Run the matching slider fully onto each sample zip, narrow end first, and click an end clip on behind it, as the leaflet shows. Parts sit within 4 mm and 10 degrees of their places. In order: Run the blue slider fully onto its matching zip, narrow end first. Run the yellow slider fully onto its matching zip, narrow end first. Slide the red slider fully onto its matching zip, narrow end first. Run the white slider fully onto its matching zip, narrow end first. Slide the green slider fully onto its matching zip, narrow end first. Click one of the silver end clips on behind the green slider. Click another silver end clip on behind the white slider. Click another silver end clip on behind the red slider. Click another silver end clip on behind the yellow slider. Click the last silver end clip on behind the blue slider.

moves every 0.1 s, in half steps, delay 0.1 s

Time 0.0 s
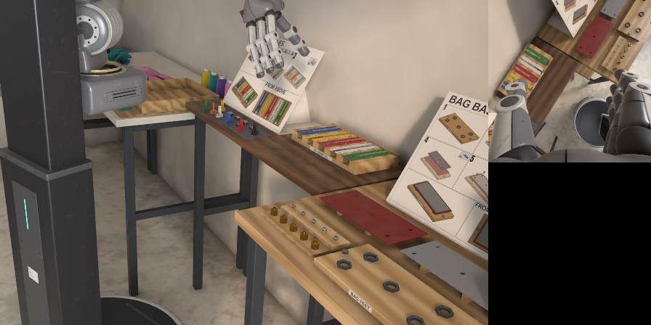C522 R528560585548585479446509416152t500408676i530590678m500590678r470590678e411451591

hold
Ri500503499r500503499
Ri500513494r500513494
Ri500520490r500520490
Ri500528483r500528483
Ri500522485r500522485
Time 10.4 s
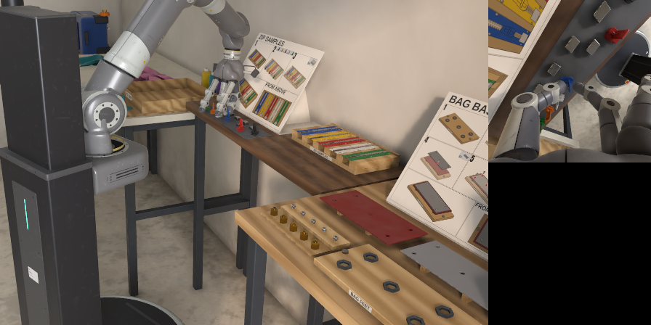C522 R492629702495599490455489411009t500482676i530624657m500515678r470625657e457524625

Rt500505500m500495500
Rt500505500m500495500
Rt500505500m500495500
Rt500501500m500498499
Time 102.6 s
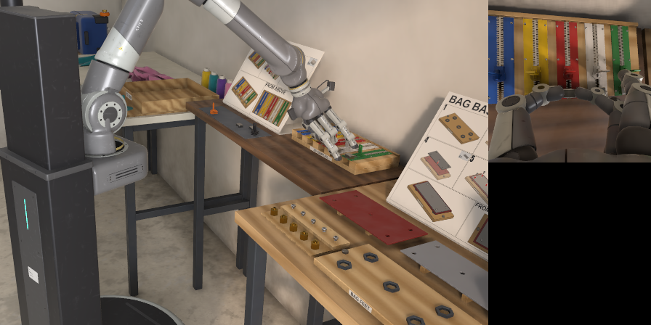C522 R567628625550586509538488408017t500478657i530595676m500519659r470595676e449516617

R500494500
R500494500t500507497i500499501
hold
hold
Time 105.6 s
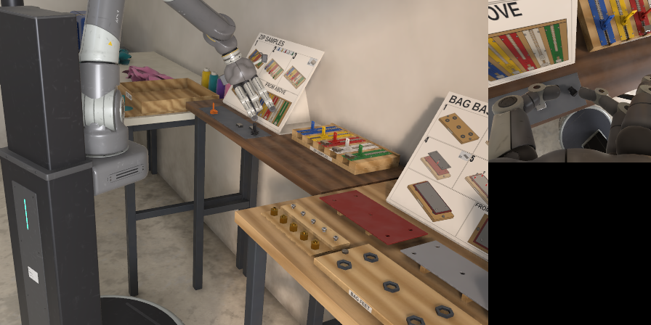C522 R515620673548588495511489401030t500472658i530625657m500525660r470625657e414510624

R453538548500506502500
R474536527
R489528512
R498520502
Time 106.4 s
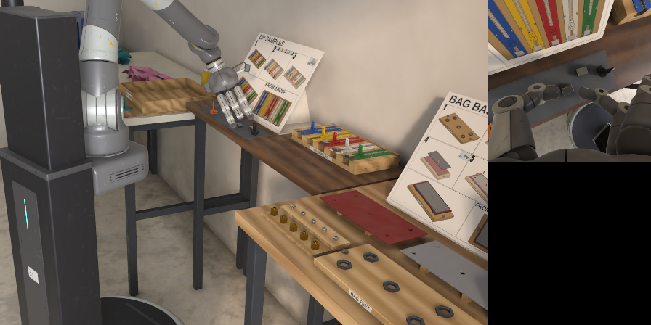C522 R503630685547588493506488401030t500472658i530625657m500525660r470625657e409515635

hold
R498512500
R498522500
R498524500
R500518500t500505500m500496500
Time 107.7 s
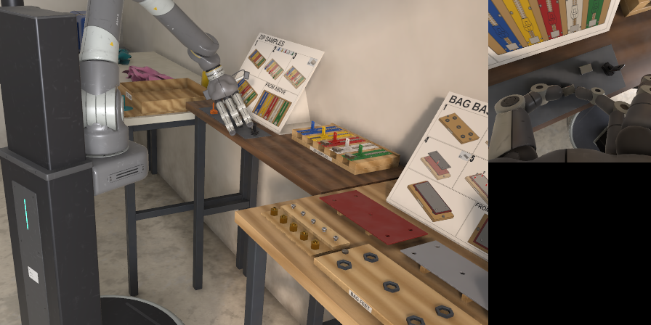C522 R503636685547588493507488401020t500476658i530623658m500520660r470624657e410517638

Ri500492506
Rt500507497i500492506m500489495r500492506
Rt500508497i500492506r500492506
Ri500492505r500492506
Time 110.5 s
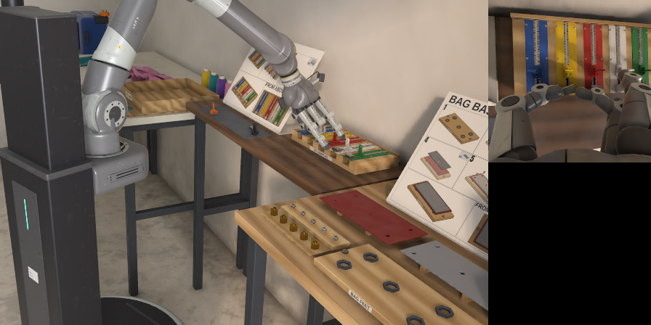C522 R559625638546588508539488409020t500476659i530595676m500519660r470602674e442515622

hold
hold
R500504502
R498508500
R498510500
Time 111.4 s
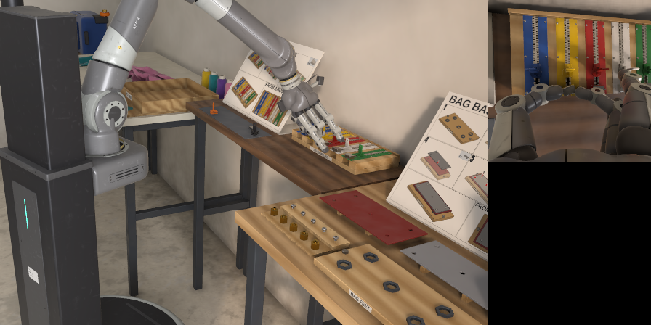C522 R559628638547588509539488409020t500476658i530595676m500520660r470602674e443515623

R500524500
R500528500
R500530500
R498530500
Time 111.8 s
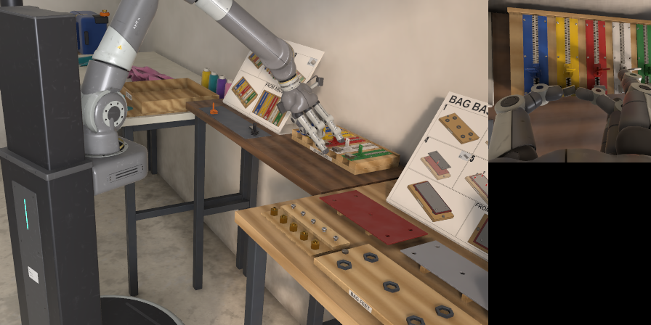C522 R559628638547588509539488409021t500477657i530595676m500521659r470602674e444516623

R498528500
R498520500
R500508498
R500500500
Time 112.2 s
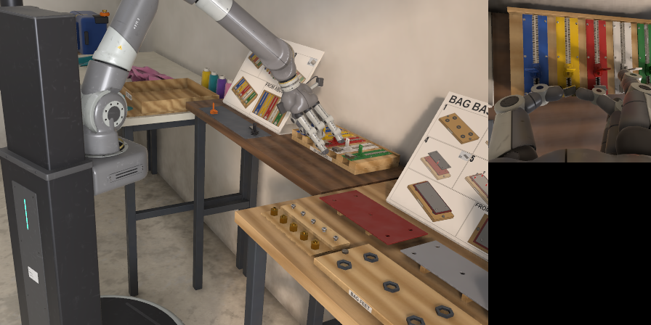C522 R559629638547588509539488409021t500477656i530595676m500521658r470602674e444516623

R500494500
R500494500
Ri500499500m500492497
Rt500505498
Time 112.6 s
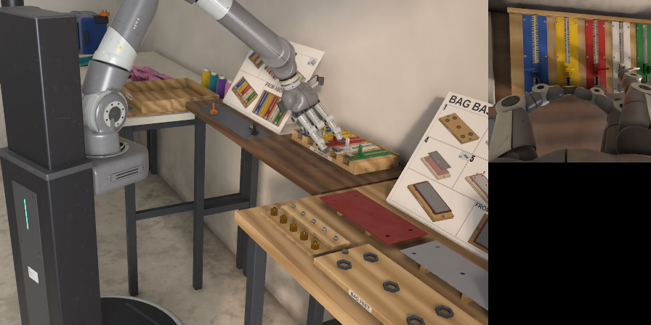C522 R559628637546588508539488409017t500478657i530595676m500518659r470602674e443516623

hold
R500498500
R500496500
R500492500
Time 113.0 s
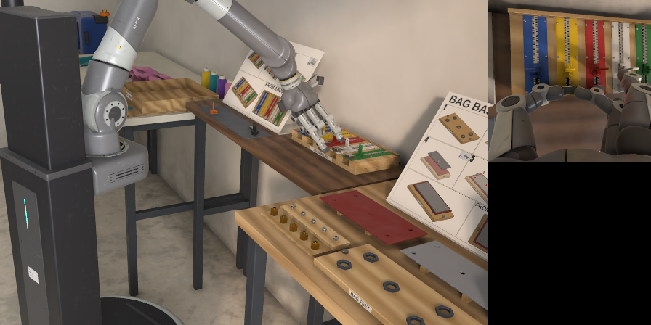C522 R559627637546588508539488409017t500478657i530594676m500518660r470602674e443515623

hold
R500498502
hold
R500500500
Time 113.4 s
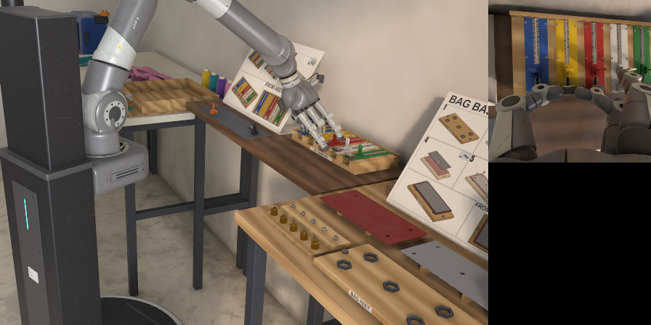C522 R559626638547588509539488409017t500478658i530594676m500518660r470602674e442515622

hold
hold
R500504500
R500506500
R500506500
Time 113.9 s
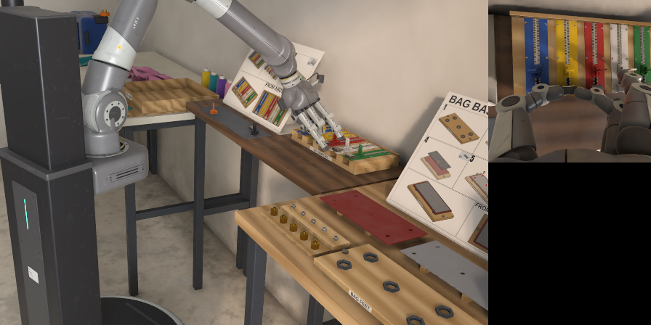C522 R559627638547588509539488409017t500478658i530594676m500518660r470602674e442515623

R500504500
R500508498
R500510500t500506497m500491496
R500516500
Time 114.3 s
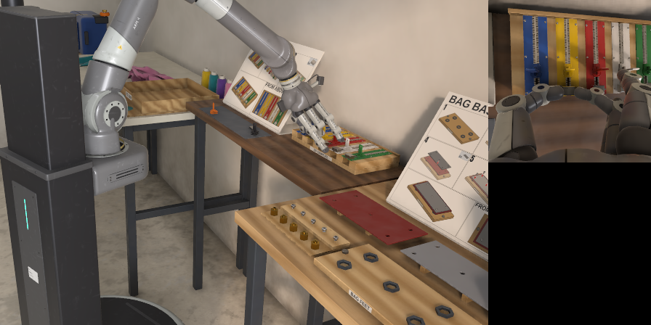C522 R559628638547588509539488409016t500478657i530594676m500518660r470602674e443515623

R500524500m500489495
R500528498t500506498
R498530498
R498532498
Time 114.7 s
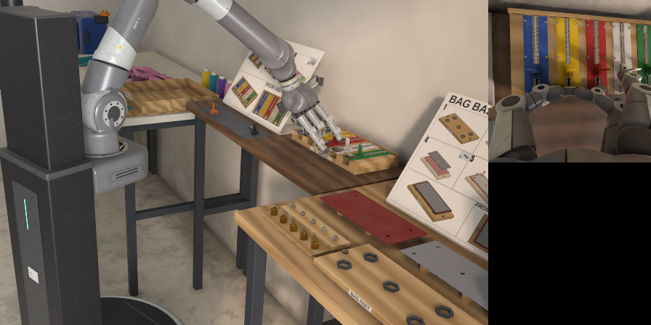C522 R559628638547588509539488409017t500479655i530594676m500519659r470602674e444516623

R498528498
R498520498
R499508496
R499500496
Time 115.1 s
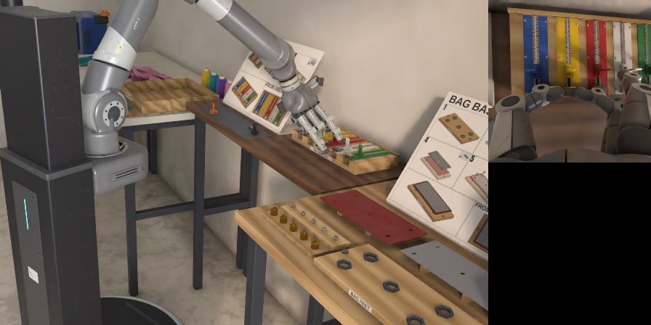C522 R559629638547588509539488409017t500479655i530594676m500520659r470602674e444516623

R498492498
hold
R500494498t500507497m500488494
hold
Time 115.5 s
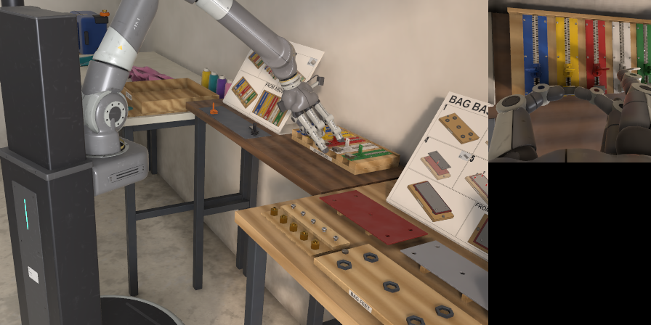C522 R559628638546588509539488409016t500478657i530594676m500518661r470602674e443516623

hold
R500498500t500504498m500494497r500503498
Rt500500499m500500499r500501500
Rt500498500m500502500
Rt500497500m500503500
Rt500496500m500505500
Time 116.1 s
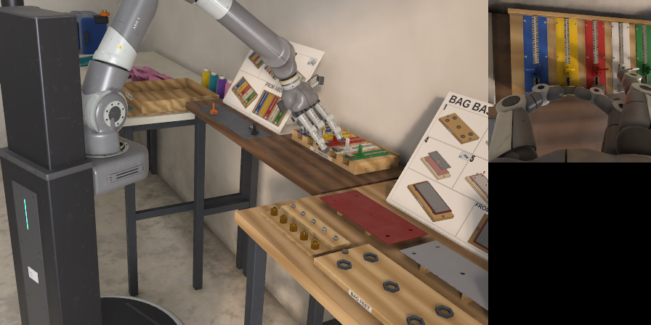C522 R559627638547588509539488409017t500478657i530594676m500518661r470601674e443515623

R500502500t500495500i500514493m500507500r500511493
Ri500520489r500516489
Rr500512491
Ri500515489m500501499r500507495
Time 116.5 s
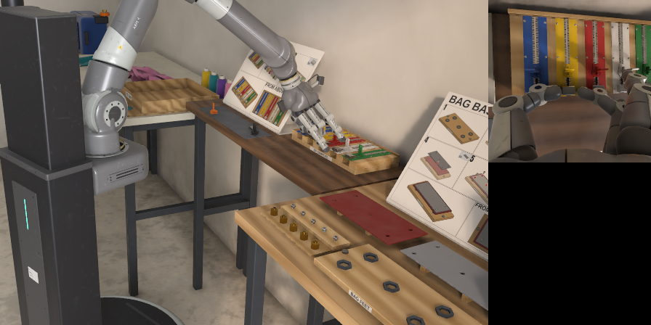C522 R559627638547588508539488409028t500473657i530605671m500524661r470610669e443515623

R498494500t500503500i500514490m500498499r500510491
R495480497t500505500i500508494m500494498r500507494
R485466501500504500500t500501501i500506495m500499500r500507494
R469456512500512500500t500502499i500500501m500496498r500501499
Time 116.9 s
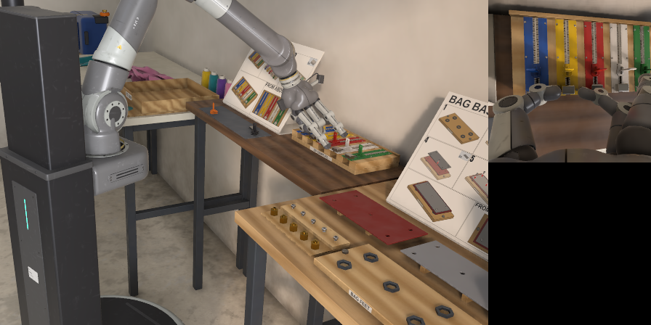C522 R559626637547588508539488409026t500474657i530622659m500524660r470621660e442515622

R456458528500520500500t500499500i500502498m500499500r500502498
R449476541500530502500t500502499i500499501m500496499r500498502e447496530
R449494549500538502500t500500501i500502499m500501502r500502499e455506542
R451502551498544500500m500501501e456516556
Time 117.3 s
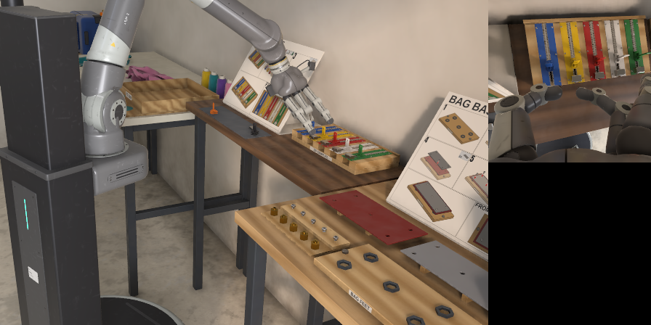C522 R550618642547588502525489404022t500475657i530623658m500521659r470624658e431512625

R448504555498552500500t500500501e452530576
R445502558498558500500
R442504564498562500500r500502498
R434506572498572500500
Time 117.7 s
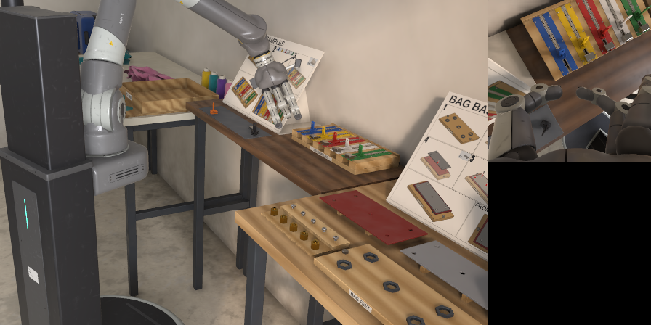C522 R538618653545588485488489401022t500476658i530625657m500522660r470623659e420518639

R427512579498578500500
R427522579498574502500r500503497
R435530570498564502500
R450536553498546502500
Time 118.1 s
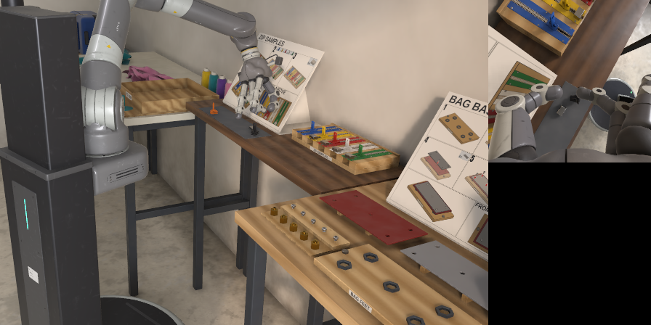C522 R523620669531588463438489422022t500476658i530625657m500522660r470623659e412535661

R464540536500528502500e501550537
R480534518502514502500
R492526509
R497518504
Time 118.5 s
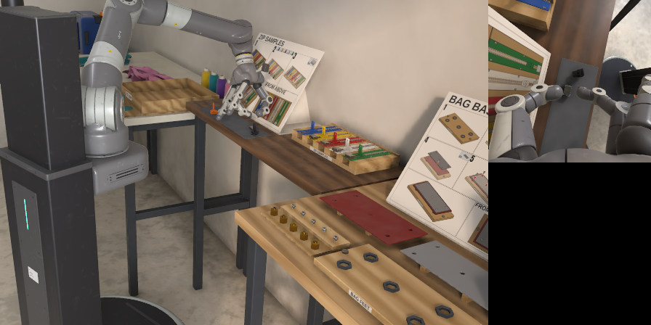C522 R514627677521588456421489440022t500476658i530625657m500522660r470623659e411546669

R498510500
R500504500
R500502500
hold
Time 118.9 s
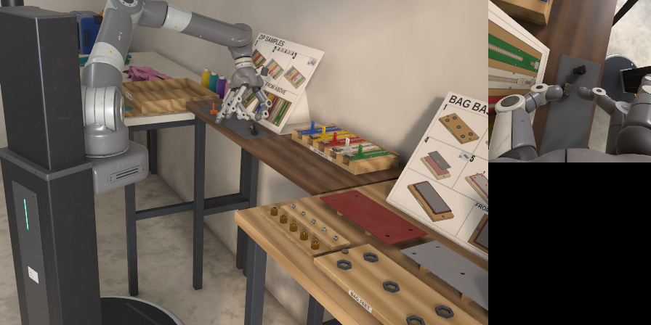C522 R514630678520588457421489440022t500476658i530625657m500522660r470623659e411547670

hold
R500502500
R500512500
R500522500498502500500
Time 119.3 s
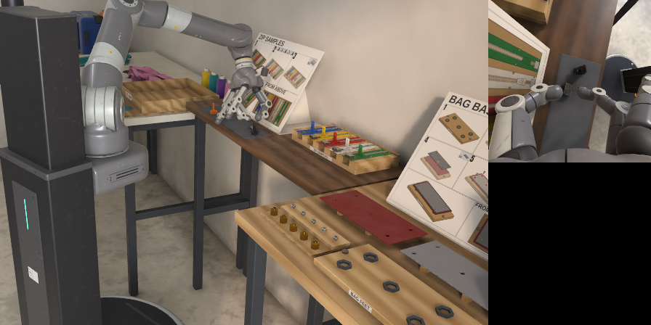C522 R514631678520588457421489440022t500476658i530625657m500522660r470623659e411547670

R500524500
R500520500500502500500t500504500m500496500r500502498
R500514498t500505500m500495500
R500510498t500505500m500495500
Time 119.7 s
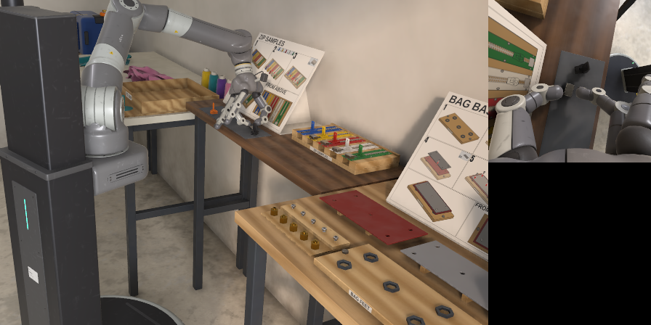C522 R514635678520588456420488441019t500477658i530625657m500520660r470622659e412550672

R500506500t500504500m500495500
Rt500503500m500495500
Rt500503500m500495500
Rt500500499m500498499
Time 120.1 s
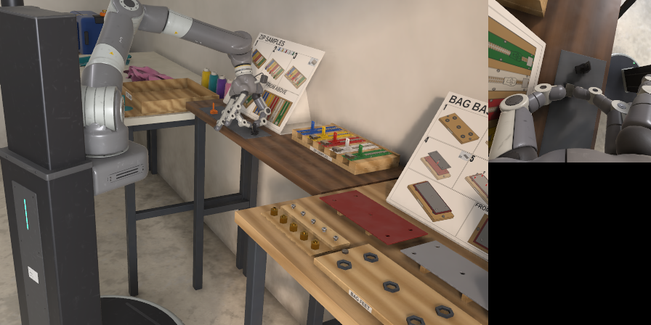C522 R514636678520588456420488441011t500481659i530625657m500515660r470621660e412550672

Rt500502497i500497503m500494496r500501499
Rt500505496i500493506m500491494r500497503
Rt500506497i500493506m500489495r500493506
Ri500492506m500490495r500491507
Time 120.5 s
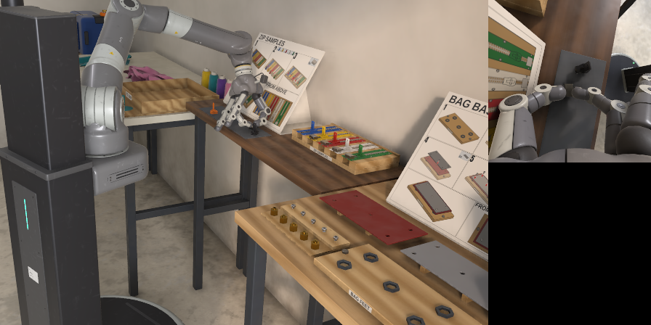C522 R514636678520588456420488441009t500482658i530621661m500514659r470619662e412550672

Ri500492506r500492506
Ri500492506r500494504
R500498500i500492505r500496503
R500482500i500492505r500496503
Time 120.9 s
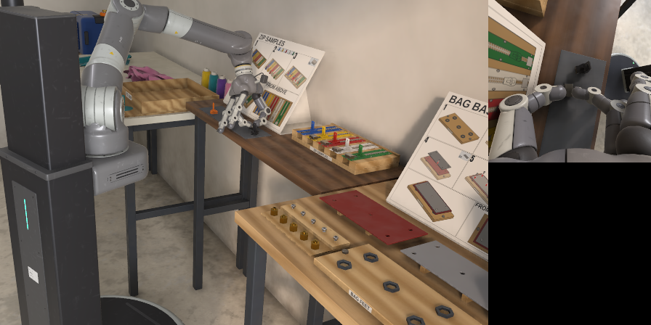C522 R514636678520588456420488441008t500482658i530612668m500514660r470610669e412550672

R500462498i500492505r500496503
R503438495i500492505r500499501
R507426487500504500500
R517446459500508500500
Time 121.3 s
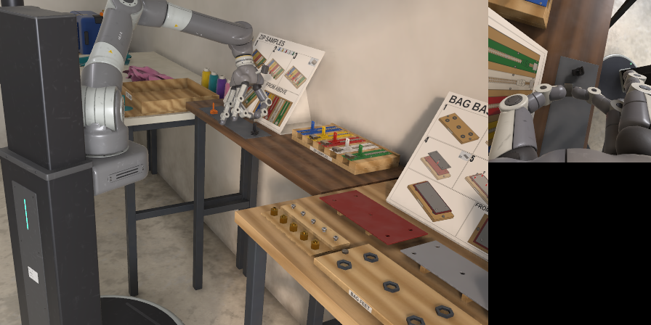C522 R514626677520588456420489441008t500482658i530602674m500514660r470607671e412547670

R527476428500512502500
R536498403500516502500
R542506392500518500500
R539518400498518500500
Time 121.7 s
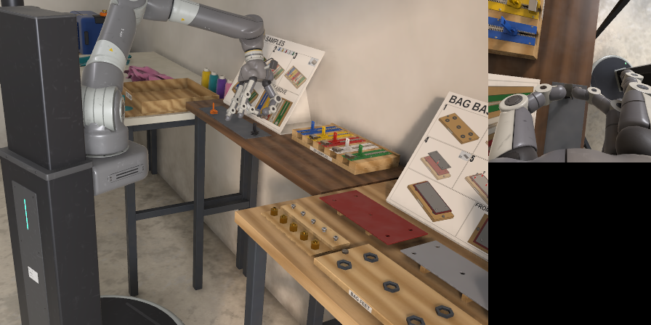C522 R521621660515588455414488450008t500482658i530600675m500514660r470607671e416542666

R532530415498514500500
R523544439500510500500
R514552460500508498500
R508548479e517516508
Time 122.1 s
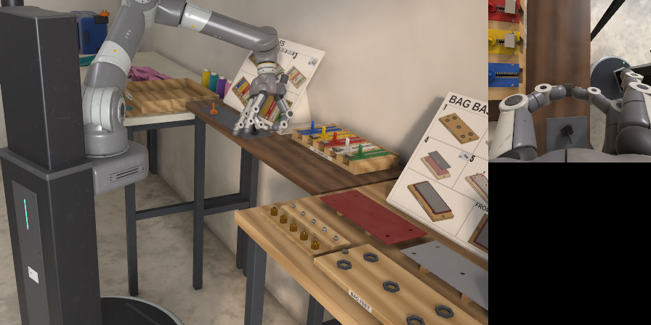C522 R527629643510588453410488459008t500482658i530600675m500513660r470607671e424544666

R504536493
R501520496500500500500
R498512500
R500506502
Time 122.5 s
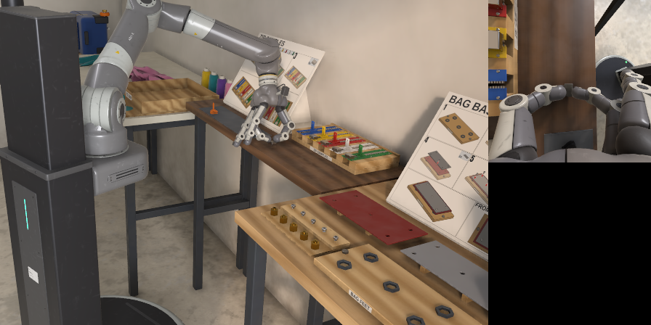C522 R528636641509588453409488460008t500482658i530600675m500513660r470607671e427547668

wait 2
Rt500505497m500493496r500501499
Rt500502499m500497499r500501500
Rt500499500m500501500
Rt500497500m500502500r500501499
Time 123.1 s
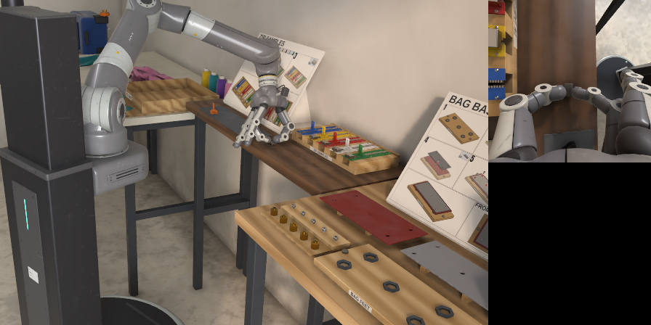C522 R528636642509588453409488460008t500482658i530600675m500514660r470605672e427547668

Rt500496500m500504500
Ri500505497m500505500r500503498
Ri500513492r500511493
Ri500514491r500514490
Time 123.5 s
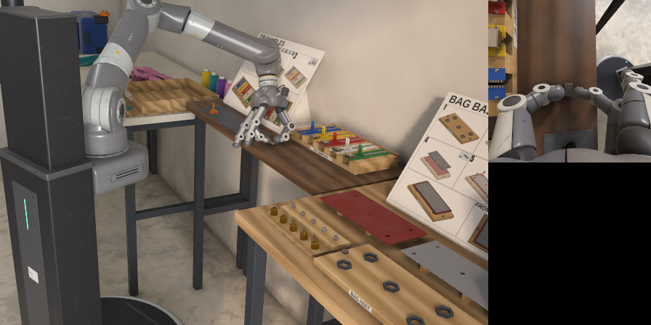C522 R528636642509588453409488460015t500479658i530600675m500517660r470607671e427547668

R500498500t500497500i500514490m500504500r500513490
R500486500500498500500t500494500i500512491m500507500r500509493
R498474500500492500500i500511491r500505496
R496478499500468500500
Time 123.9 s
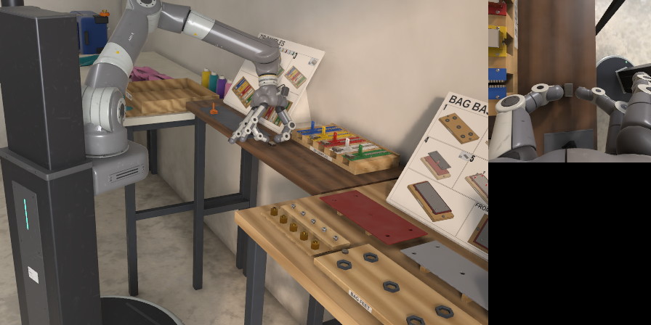C522 R528635642510588453410488459022t500476658i530617663m500522660r470621661e427546668

R496488499502442500500r500502498
R496494497502424500500i500504497r500502498
R497494495502414500500
R496494497502412500500i500503497r500503497e473406403
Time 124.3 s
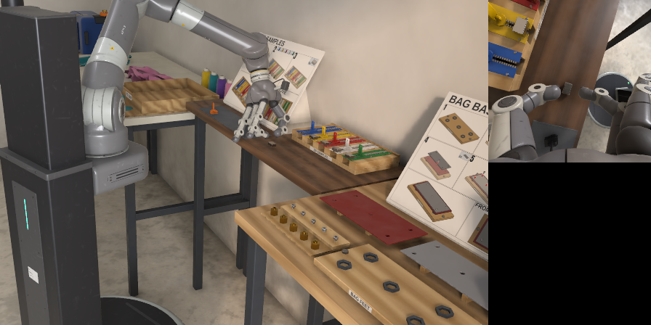C522 R528632642526588461432488428030t500472658i530622660m500526660r470622659e418535660

R498496498500416500500
R500496500500430500500
R500498500500448500500r500504496
R500498498502464500500
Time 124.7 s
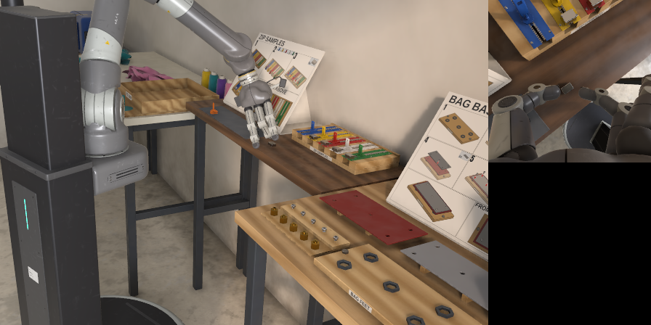C522 R528631642543589483486488402030t500472658i530625657m500526660r470622659e415517639

R502498500502476500500
R502498500500486500500
R500500502500492500500
hold
